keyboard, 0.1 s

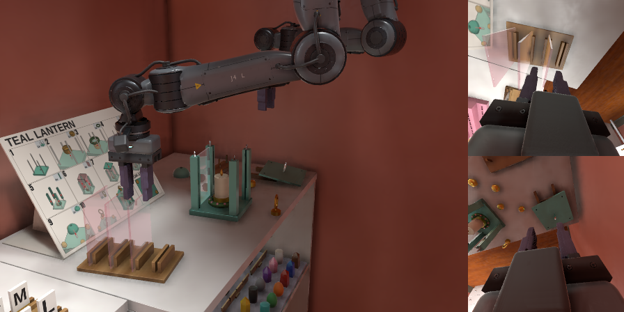R 105 277 1445, 0 100 0, 54 0 84, 40. L -199 353 877, 1 100 0, 97 0 -24, 32. Base. Camera 522, 0 30 96, 100 0 0

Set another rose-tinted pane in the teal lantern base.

L> a1 f15
